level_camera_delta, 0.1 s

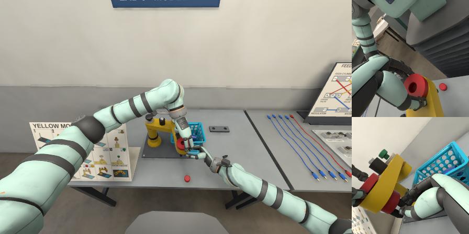R 47 475 266, -100 -3 1, 0 19 98, 6, tips 12 26 105, 19 45 106, 6 46 105. L 25 397 260, 0 100 1, -55 -1 83, 45, tips 13 -10 104, 20 -67 105, 5 -69 105. Base. Head 2 40. Camera 634, 0 70 72, 100 0 0

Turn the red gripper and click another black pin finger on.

R500493501500500500494t507523492i498490495m498491495 L500501500500500500485t501472494i499513498m500512498 B500500500
